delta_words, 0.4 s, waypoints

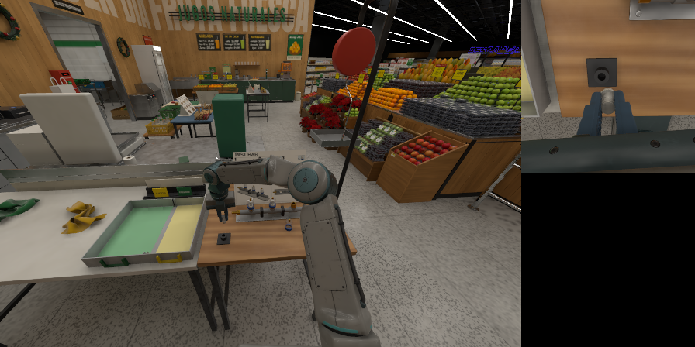R -157 558 532, 1 100 0, 99 0 15, 14. Camera 691, 0 53 85, 100 0 0

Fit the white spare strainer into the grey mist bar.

R right 70 up 50 away 30 tipaway 0 close 4
